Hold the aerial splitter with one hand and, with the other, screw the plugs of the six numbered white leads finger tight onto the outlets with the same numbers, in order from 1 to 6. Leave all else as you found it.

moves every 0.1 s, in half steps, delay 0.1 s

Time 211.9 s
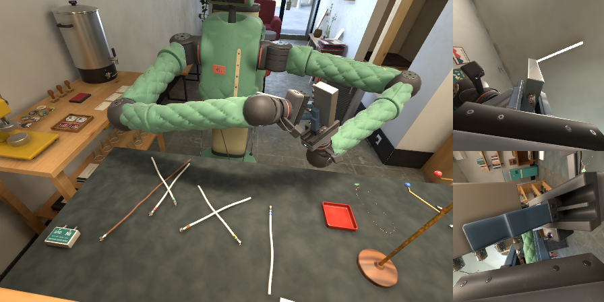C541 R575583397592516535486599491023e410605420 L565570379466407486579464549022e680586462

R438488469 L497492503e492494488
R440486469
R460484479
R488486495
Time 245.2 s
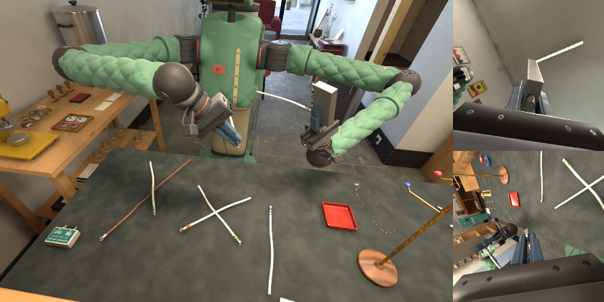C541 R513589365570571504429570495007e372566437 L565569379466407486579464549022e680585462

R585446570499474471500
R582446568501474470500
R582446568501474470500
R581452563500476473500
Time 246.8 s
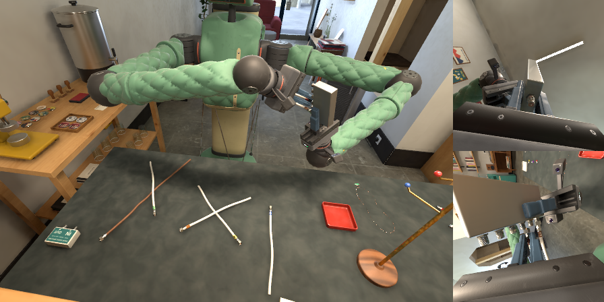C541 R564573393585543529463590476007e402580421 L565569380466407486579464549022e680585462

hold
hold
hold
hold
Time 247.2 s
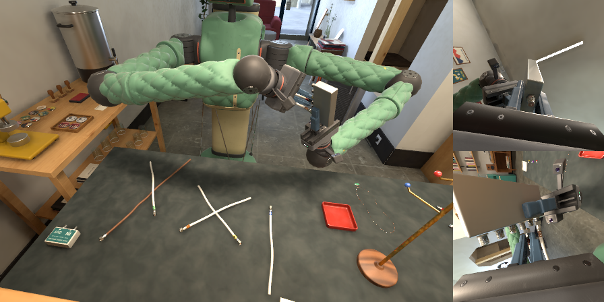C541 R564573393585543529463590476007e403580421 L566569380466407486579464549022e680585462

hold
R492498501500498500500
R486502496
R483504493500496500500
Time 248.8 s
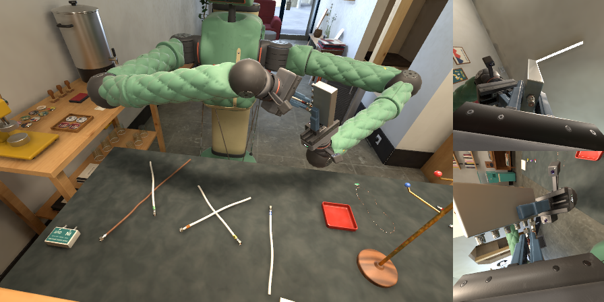C541 R561574391585543531463590476007e401582421 L565569379466407486579464549022e680585462

R499496503
R501496502
R500496500
R501498497
R501498496
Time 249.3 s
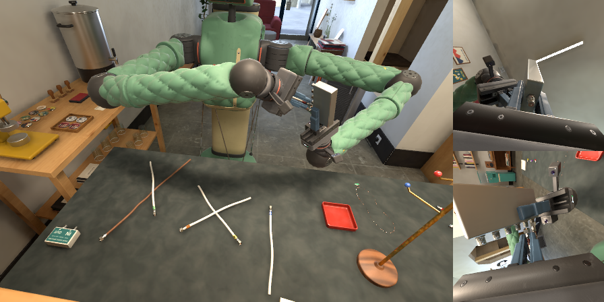C541 R561574391584543531463590476007e402582421 L565569379466407486579464549022e680585462

R503496497
hold
hold
R499496503
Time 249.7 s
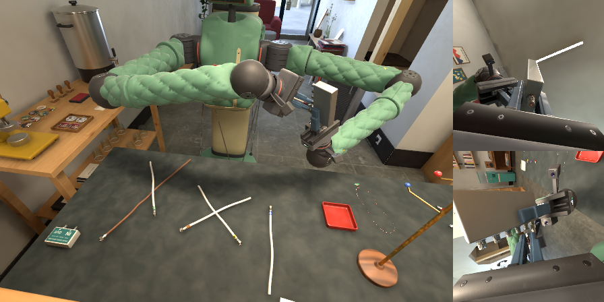C541 R562574390584544531463590476007e403582421 L566569379466407486579464549022e680585462

hold
R499496503500500500500
R500496500
R502496499501500497500
R502496499508500485500
R502496499515500474500
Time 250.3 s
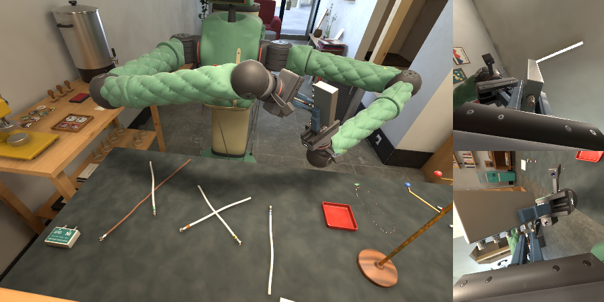C541 R562574390585542532464590477007e403582421 L566569379466407486579464549022e680585462

R499496498521500466500
R500496500521502466500
R501496502514502477500
hold
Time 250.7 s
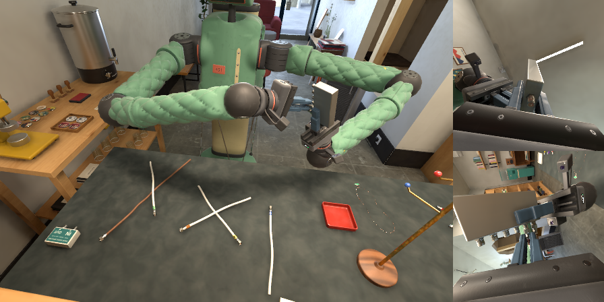C541 R562574390591518536484598489007e403601422 L566570379466407486579463549022e680585462

R498494507
R497496509
hold
hold
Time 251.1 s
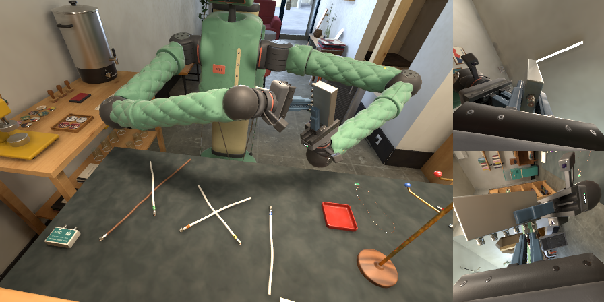C541 R562574390592517536486598490007e403604422 L565569380466407486579464549022e680585462

hold
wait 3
R497496505500500500531
hold
hold
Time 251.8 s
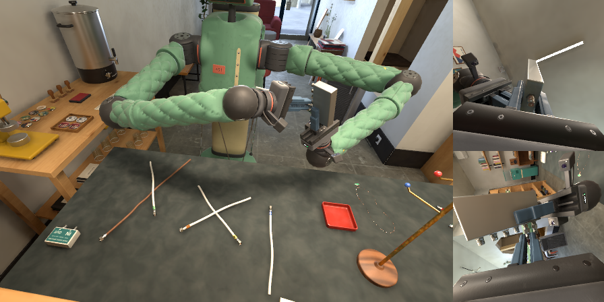C541 R562574390592517536486599490007e403604422 L565569380466407486579464549022e680585462

hold
hold
hold
hold
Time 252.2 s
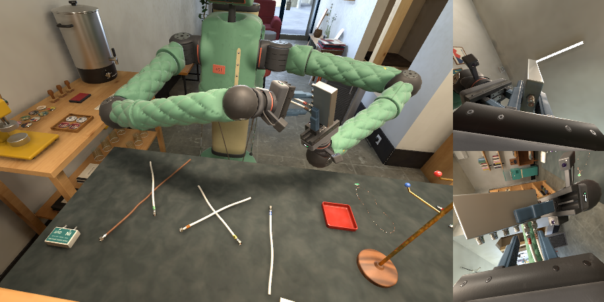C541 R562574391592517536486599490038e403604422 L565569379466407486579464549022e680585462

hold
hold
hold
hold
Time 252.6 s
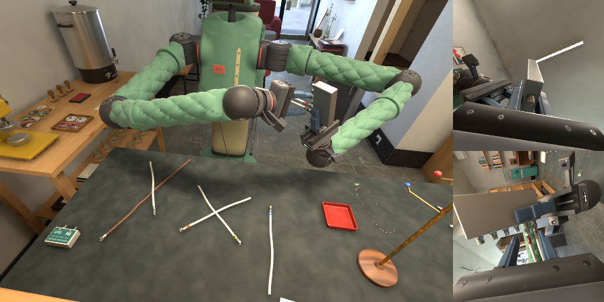C541 R562574391592517536486599490038e403604422 L565569379466407486579464549022e680585462

R496508499
R497518499499502498500
R518520511
R543514528
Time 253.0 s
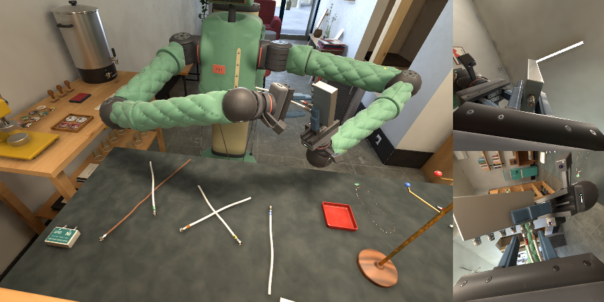C541 R562576390592517536486599490038e402605423 L565569380466407486579464549022e680585462

R558508538
R555508535
R532508521500502500500
R504510505
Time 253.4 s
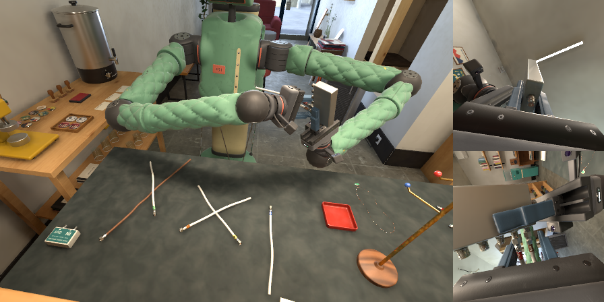C541 R572579396592516535486599490038e409606421 L566569380466407486579464549022e680585462

R471502488
R450494476
R440488469
R442486470
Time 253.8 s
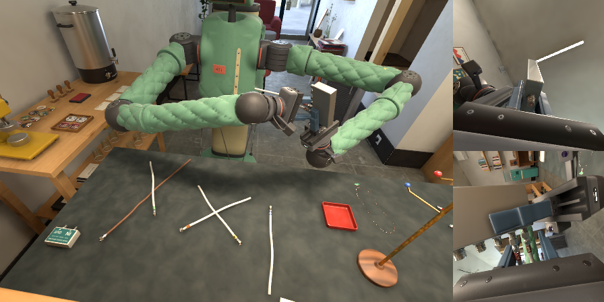C541 R570581395592516535486599490039e406607422 L565570379466407486579463550022e680585462

R460484479
R486484496
R519492515
R544500528
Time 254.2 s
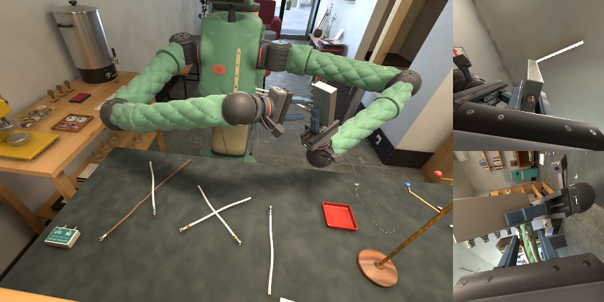C541 R562578390592516535486599490038e402606423 L565569379466407486579464549022e680585462

R558508536
R555508535
R532510521
R504510507
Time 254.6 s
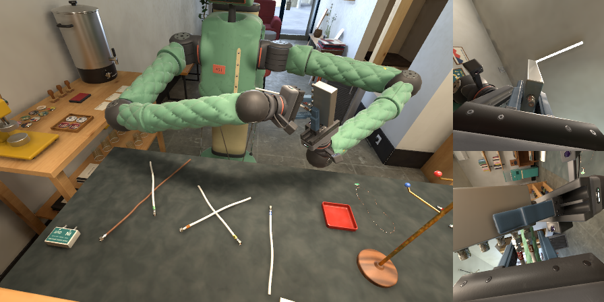C541 R572579396592516535486599490038e408606421 L565569379466407486579464549022e680585462

R472502490
R450492476
R437488467 L499492503
R440488469 L499492503
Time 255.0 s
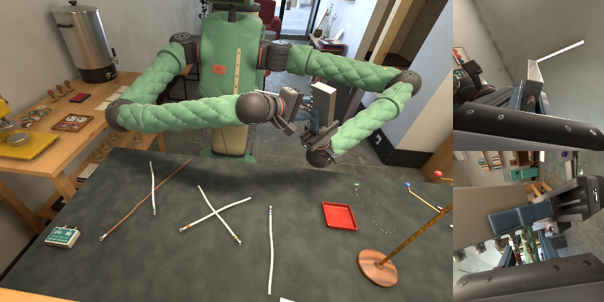C541 R569580394592516535486599490040e406607422 L565570379466407486579463550022e680585462

R460484481
R488484495
R521492514
R545500530 L499496504
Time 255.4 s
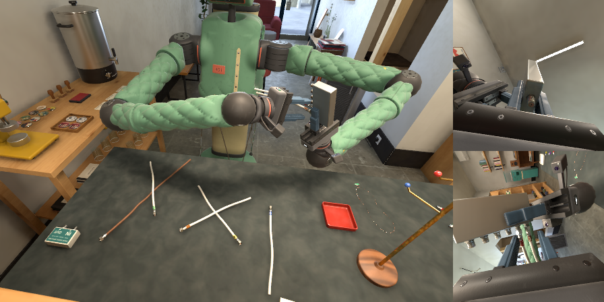C541 R562578390592516535486599490038e402606423 L565569379466407486579464549022e680585462

R556506537
R553508534 L499496503
R532510521
R506510506
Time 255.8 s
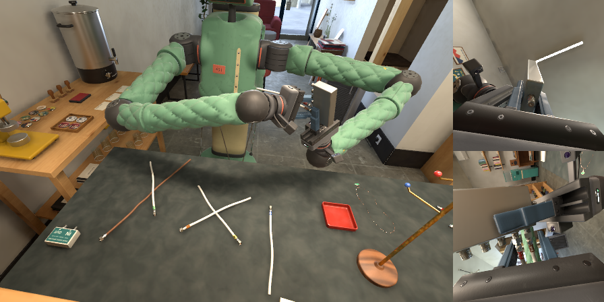C541 R572579396592516535486599490038e408606421 L566569380466407486579464549022e680585462

R473502488
R450492476 L497494503
R438488469
R440486471
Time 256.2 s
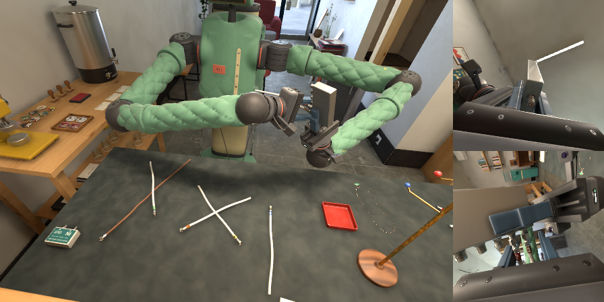C541 R569580394592516535486599490039e406607422 L565570379466407486579463550022e680585462

R460484481
R488484495
R521492514e522492491
R545500530e534498489
